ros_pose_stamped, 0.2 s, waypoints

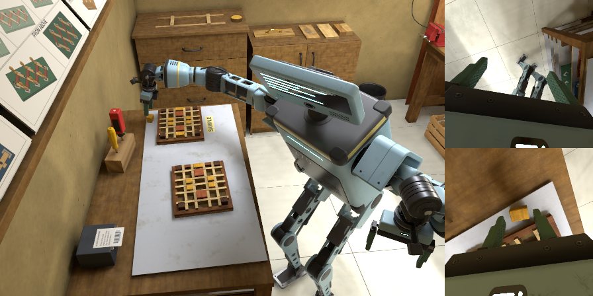R 391 -811 76, 11 -12 -99, -72 -69 0, 52. L 299 440 249, 0 -1 -100, 47 -88 1, 110. Base. Camera 956 653 1057, -44 -64 -63, -81 58 -3
right_pose: {position: {x: 0.3905, y: -0.8110, z: 0.0762}, orientation: {x: 0.917, y: -0.391, z: 0.077, w: 0.035}}
right_gripper: {position: 0.0519}
left_pose: {position: {x: 0.2993, y: 0.4400, z: 0.2494}, orientation: {x: 0.970, y: 0.242, z: 0.000, w: 0.003}}
left_gripper: {position: 0.1100}
base: {forward: 0.0000, left: 0.0000, turn_left: 0.000}

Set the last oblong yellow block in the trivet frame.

right_pose: {position: {x: 0.3910, y: -0.8102, z: 0.0761}, orientation: {x: 0.917, y: -0.391, z: 0.077, w: 0.035}}
base: {forward: -0.0001, left: 0.0000, turn_left: 0.000}
